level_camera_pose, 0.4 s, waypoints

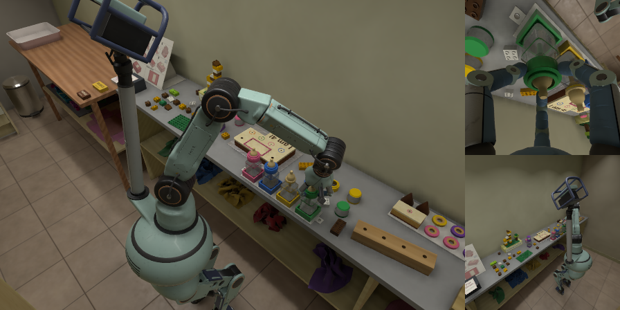R 245 862 755, -4 95 30, -82 -21 53, 46, tips 0 -31 146, 28 15 146, -26 14 146. Base. Camera 1001, -3 67 74, 100 5 0
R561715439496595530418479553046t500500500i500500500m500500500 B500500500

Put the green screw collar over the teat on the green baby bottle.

R561716439496595530418480554054t500495500i504502500m496502500
